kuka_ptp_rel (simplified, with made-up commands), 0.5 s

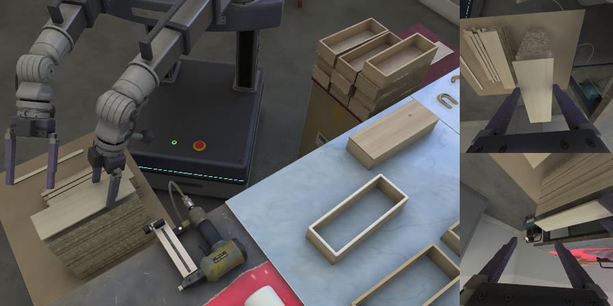R joints 2 52 78 5 -42 -6, 757 -183 312, 74 3 -67, -4 100 0, 80. L joints -14 118 113 11 -73 -34, 716 -47 247, 23 -25 -94, 73 68 0, 69. Torso joints 452. Camera 1214 327 1113, -60 -10 -80, -16 99 0

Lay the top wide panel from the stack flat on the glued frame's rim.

R: PTP_REL {A1 0.04, A2 -1.9, A3 -1.9, A4 0.10, A5 1.16, A6 -0.17}
L: PTP_REL {A1 0.19, A2 -1.5, A3 -1.5, A4 0.59, A5 0.69, A6 -0.35}
L: GRIP(58.6)
SET_torso({t1 50.7})
